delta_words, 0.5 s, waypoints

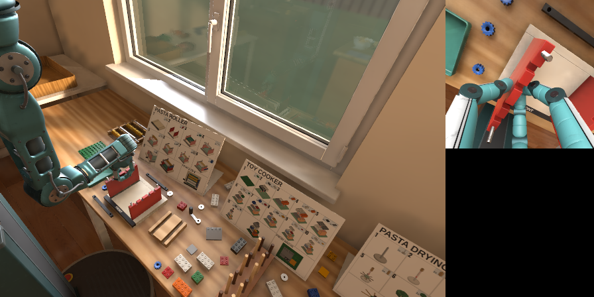R -351 811 721, -2 100 4, 78 4 -62, 5, tips 0 -20 152, 5 3 151, -6 3 148. Base. Camera 918, 6 64 76, 99 -10 0

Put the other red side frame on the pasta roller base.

R down 11 near 1 tipaway 0 open 3t500523488i477486481m517490487 B500500500
